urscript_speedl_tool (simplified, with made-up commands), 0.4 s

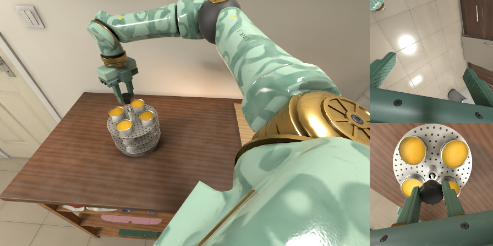R -204 363 482, -1 100 0, 62 1 78, 33. L -373 286 -63, -13 86 -50, -56 -48 -68, 110. Base. Head -53 46. Camera 614, 0 72 70, 100 0 0

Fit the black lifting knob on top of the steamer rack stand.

right: speedl(in_tool([0.001, 0.001, 0.011, 0.00, 0.00, 0.00]), a=5)
right: rq_move(199)
left: speedl(in_tool([0.000, 0.000, 0.000, 0.00, 0.00, 0.00]), a=5)
left: rq_move(0)
set_base([0.000, 0.000, -0.002])
set_head([0.00, 0.00])
